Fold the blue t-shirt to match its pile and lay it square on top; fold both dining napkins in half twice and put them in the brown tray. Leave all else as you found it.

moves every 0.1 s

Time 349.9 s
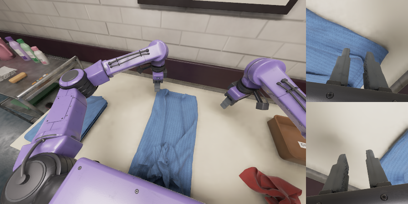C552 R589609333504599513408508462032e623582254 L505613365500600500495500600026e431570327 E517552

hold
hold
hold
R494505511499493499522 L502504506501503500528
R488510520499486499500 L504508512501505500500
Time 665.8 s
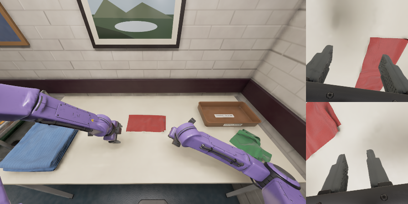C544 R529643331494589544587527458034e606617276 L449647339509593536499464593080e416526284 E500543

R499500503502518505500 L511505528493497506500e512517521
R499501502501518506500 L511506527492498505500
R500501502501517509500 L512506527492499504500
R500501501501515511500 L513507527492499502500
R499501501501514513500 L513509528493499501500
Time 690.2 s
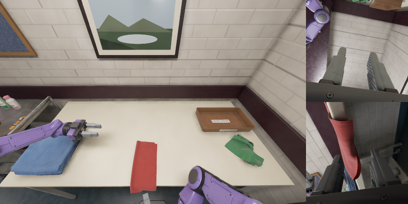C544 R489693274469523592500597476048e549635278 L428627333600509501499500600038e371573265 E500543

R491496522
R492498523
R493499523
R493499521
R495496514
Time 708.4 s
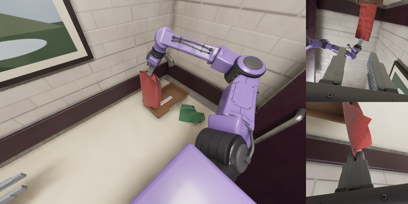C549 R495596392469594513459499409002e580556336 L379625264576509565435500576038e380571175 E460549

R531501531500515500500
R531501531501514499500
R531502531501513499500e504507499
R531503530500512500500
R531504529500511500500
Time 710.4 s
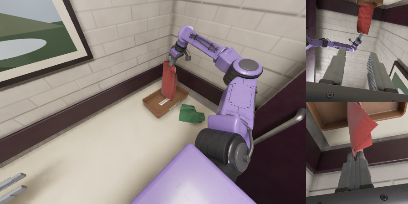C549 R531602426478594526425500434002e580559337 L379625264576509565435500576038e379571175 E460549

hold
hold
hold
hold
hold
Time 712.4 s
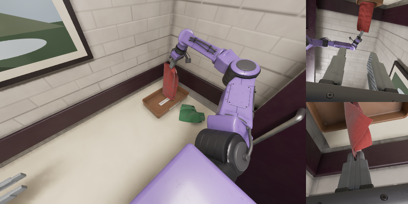C549 R532606428478594526425500434002e579560337 L379625264576509565435500576038e380571175 E460549

R501525502
R498524498
R494523494
R492522492
R489520490e505509499
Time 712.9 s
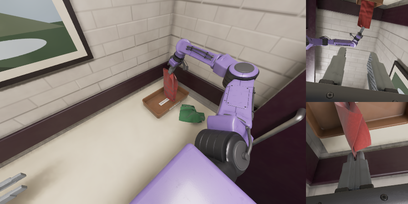C549 R530619426478594526425500434002e580563337 L379625264576509565435500576038e380571175 E460549

R487518488
R485515487
R484514486
R483512485
R483512485
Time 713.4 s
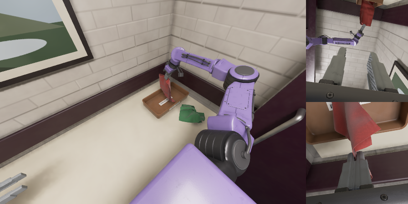C549 R523626420478594526425500434002e582565337 L379625264576509565435500576038e380571175 E460549

R483512485
R483513485
R484513485
R484514486
R485515487
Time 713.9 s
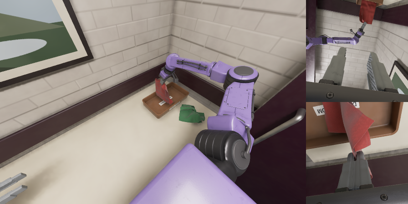C549 R515632413478594526425500434002e582566337 L379625264576509565435500576038e379571175 E460549

R485516487
R485516487
R485516487
R485516487
R486517487
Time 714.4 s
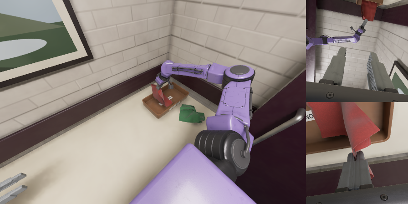C549 R509639408478594526425500434002e580566338 L379625264576509565435500576038e380571175 E460549

R486517487
R486517488
R486517488
R487518488
R487518487e493503504
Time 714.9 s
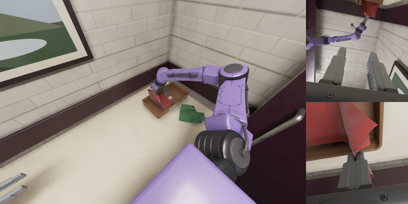C549 R502648402478594526425500434002e577565340 L379625264576509565435500576038e380571175 E460549

R487518488
R486518488
R487516489
R491511492
hold
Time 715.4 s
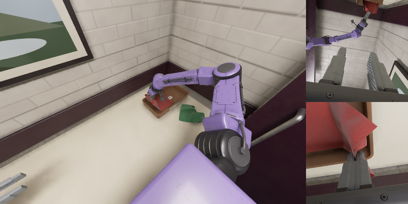C549 R497655397478594526425500434002e572566342 L379625264576509565435500576038e380571175 E460549

hold
hold
hold
hold
hold
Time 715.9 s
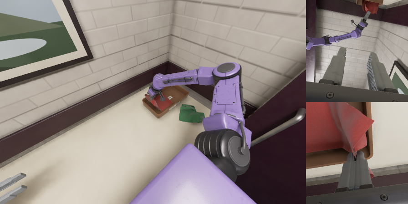C549 R497655397478594526425500434002e572566342 L379625264576509565435500576038e380571175 E460549

hold
hold
R506503506499501501500
R512507512498501502500
R516511516498502503500
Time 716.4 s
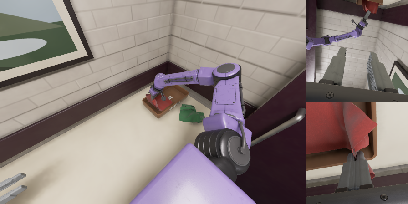C549 R499656400476594524424498435002e573566342 L379625265576509565435500576038e380571175 E460549

R516512516498502503500
R517513515498502503500
R516513514498501503500
R516514514498501503500
R516514514498501503500
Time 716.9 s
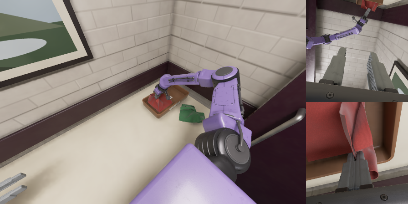C549 R506662406473594522423492437002e573570342 L379625264576509565435500576038e380571175 E460549

R516514514498502503500
R516514513498502503500
R516514513498502502500
R516514513498501502500
R517514513498501503500
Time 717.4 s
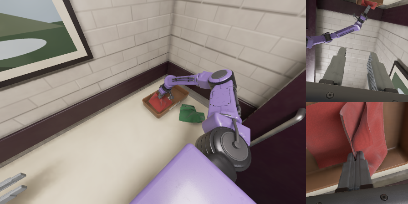C549 R514669413469593519422486439002e572574343 L379625264576509565435500576038e380571175 E460549

R517514514498501503500
R518514514498502503500
R517514513498502503500
R517513513498502503500
R515512512498501503500
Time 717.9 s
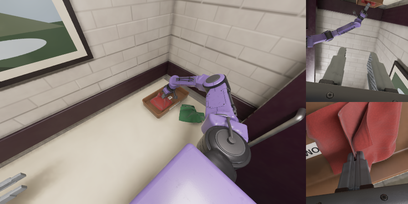C549 R522676419465592516421480442002e569580344 L379625264576509565435500576038e380571175 E460549

R511508509
hold
hold
hold
hold
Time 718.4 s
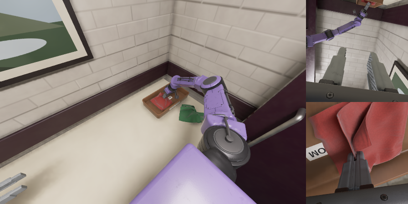C549 R524677421464592516421479442002e567583344 L379625264576509565435500576038e380571175 E460549

hold
hold
R504503502499500501500
R507505505498500502500
R509507507498500503500
R508507507498500503500
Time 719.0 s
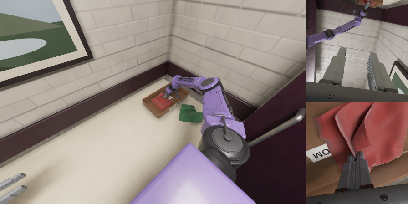C549 R526679422462591514422476442002e565585345 L379625264576509565435500576038e380571175 E460549

R508507507498500503500
R508506506
R506504504499501501500
R502502502
hold
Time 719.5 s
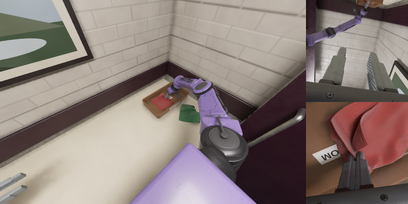C549 R529681424459591512422473443002e561591345 L379625264576509565435500576038e380571175 E460549

hold
hold
R500500500500499501540
R500500500500499501540
R500500500500500500524
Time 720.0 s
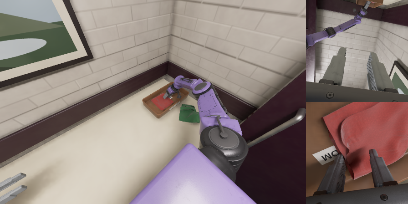C549 R529681424459590512423472443042e561591345 L379625264576509565435500576038e380571175 E460549

hold
hold
hold
hold
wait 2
R503496501501499498500
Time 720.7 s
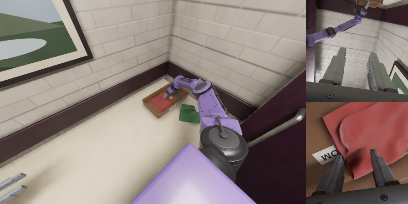C549 R529681424459591512422473443046e561591345 L379625264576509565435500576038e380571175 E460549

R505492502503499497500
R507489502504499496500
R508488501503500496500
R511485499504499494500
R513482497505499493500
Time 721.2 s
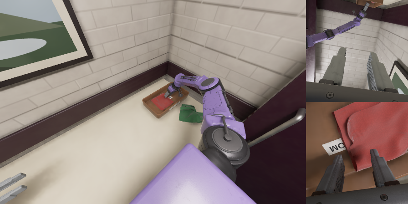C549 R533676425466593517422482441046e566585344 L379625264576509565435500576038e380571175 E460549

R515480493505498493500
R515479489504498494500
R515476484504497494500e536485482
R515471479505497494500
R514468475505496494500
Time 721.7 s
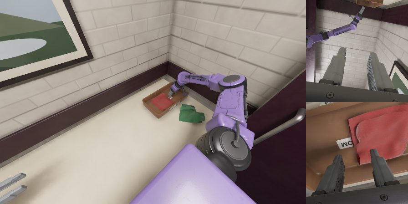C549 R540664418475594523423495437046e582576337 L379625264576509565435500576038e380571175 E460549

R512469475505497495500
R508480482
R504491492501499498500
hold
hold
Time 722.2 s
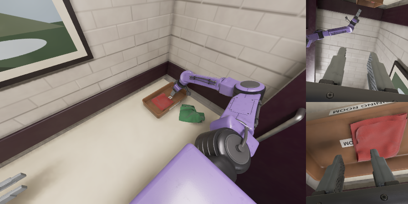C549 R542658413478594526424500435046e593577329 L379625264576509565435500576038e380571175 E460549

hold
hold
hold
R500500499
R500501498
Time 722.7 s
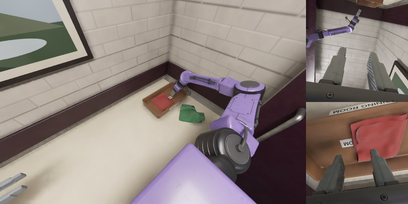C549 R542658413478594526424500435046e593577329 L379625264576509565435500576038e380571175 E460549

hold
hold
hold
hold
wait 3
Re499496502
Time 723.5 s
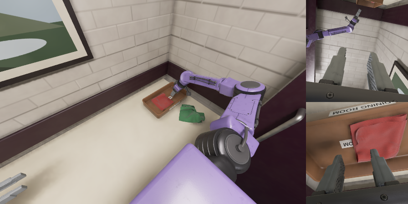C549 R542658412478594526424500435046e593577329 L379625264576509565435500576038e380571175 E460549

hold
Re499498501
Re500501500
Re500501500
Re500500500
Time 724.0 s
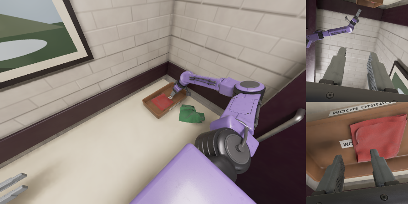C549 R542659412478594526424500435046e593577329 L379626264576509565435500576038e379571175 E460549

hold
hold
Re477450515
Re466437521
hold
hold
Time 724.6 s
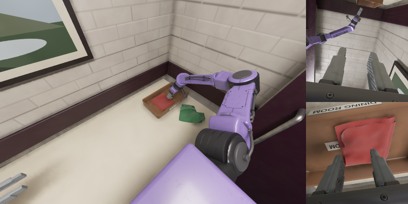C550 R536661410475594523427498432046e586569334 L379625264576509565435500576038e380571175 E460549

hold
R518493503501503499500
R504501499
R501502500499500500494
R503502492497505499500
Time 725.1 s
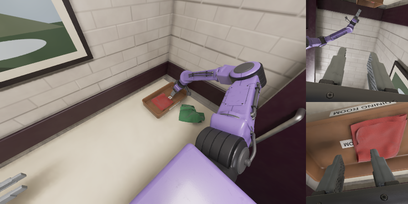C549 R542658412477594525424499435039e584561334 L379625264576509565435500576038e379571175 E460549

R508501481495510499500
R513500473493515499500
R515501470492517499500
R514502471491517499500e486471498
R513503473491517498500e485474499
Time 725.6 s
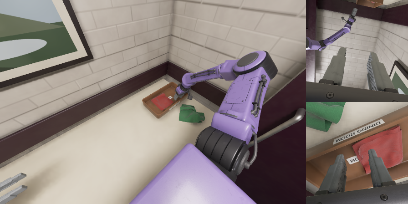C549 R547658402484597520412495453040e582551332 L379625265576509565435500576038e379571175 E460549

R512503474491517498500e486479499
R511503475491517498500
R510503475492517498500
R509504476494517498500
R508506477495517498500
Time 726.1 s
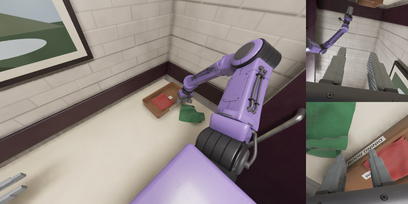C549 R553660389492599511402494482040e576542332 L379625264576509565435500576038e379571175 E460549

R507508478495518498500
R507510478494518498500
R506512478494518498500
R507514477495517498500
R508517477495517498500
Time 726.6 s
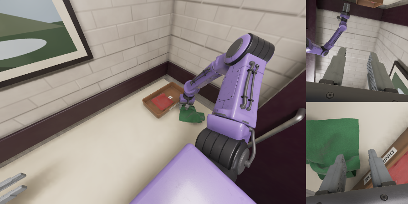C549 R556665378497600504401496511040e570539333 L379625264576509565435500576038e380571175 E460549

R509526475495515498500
R510536475495512497500
R508531482497508498500
hold
R501503498
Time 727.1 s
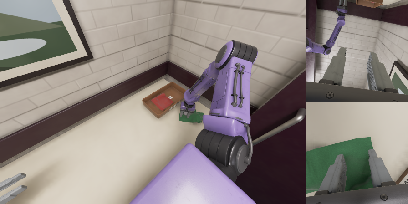C550 R559677370500600499403500526040e566544338 L379625264576509565435500576038e380571175 E460549

hold
hold
hold
hold
R500501501
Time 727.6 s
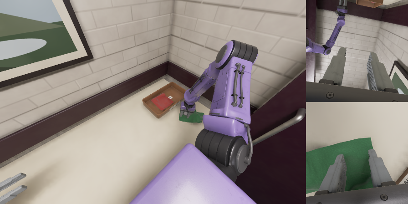C549 R559676370500600499403500526040e566544338 L379625264576509565435500576038e380571175 E460549

R499501502
hold
hold
R500500500
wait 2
R500507500e502505502
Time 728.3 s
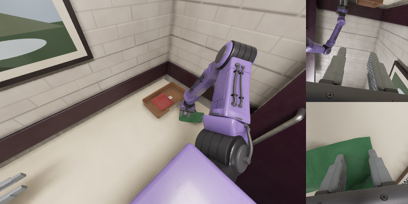C549 R559677371500600499403500526040e566545338 L379625264576509565435500576038e380571175 E460549

R500515500e501513506
R500520500e500518508
R500520500e498518508
R500516500e499515506
R500512500e499510504
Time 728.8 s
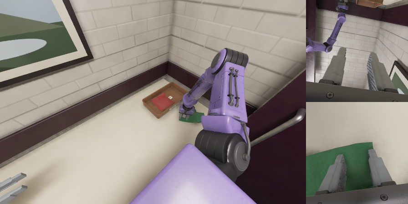C549 R559685371500600499403500526040e566552341 L379625264576509565435500576038e380571175 E460549

R500509500e499508503
R500508500e498507503
R500506500e499505502
Re500503501
hold
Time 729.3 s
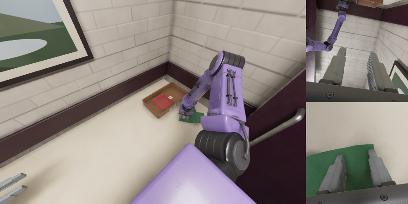C549 R559688371500600500403500526040e565554342 L379625265576509565435500576038e380571176 E460549

hold
hold
R501502500500500499490
R501502500500500499490
R501502500500500500490
R500502499499500500490
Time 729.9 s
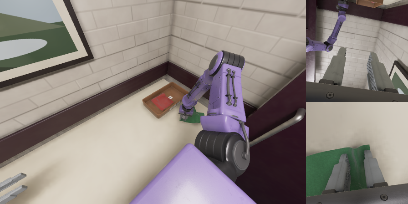C549 R559688371500600500403500526020e565554342 L379625265576509565435500576038e380571175 E460549

R501502499499500500490
R501502499499500500490
R501502500500500500491
R501502500500500500495
hold
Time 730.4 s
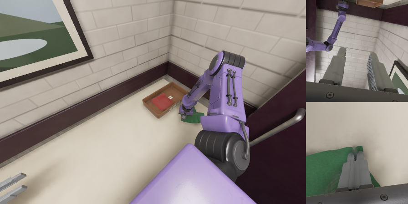C549 R559688371500600500403500526002e565554342 L379625265576509565435500576038e380571175 E460549

hold
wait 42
R500484499500498500500
R499467499500495500500
R498453499500494500500
R497451498500494499500e505462479
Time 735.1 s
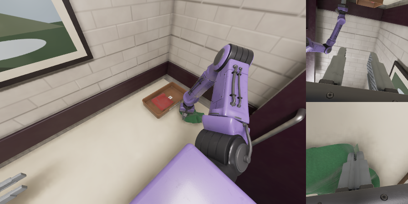C550 R559678370500600500402500521002e566546338 L379625264576509565435500576038e379571175 E460549

R496450497499494499500e506463477
R496452497499493500500e506465475
R495453497499490501500e505467474
R493454495499487502500e502469473
R488454494498484503500e498470473
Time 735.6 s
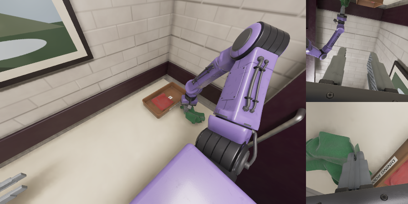C549 R556656369499600499400499508002e568530327 L379625264576509565435500576038e379571175 E460549

R484454492498482503500e495472473
R480456491498481503500e492474474
R477458489498481504500e487474475
R475460488498481504500e478474476
R473461488498481504500e469475476
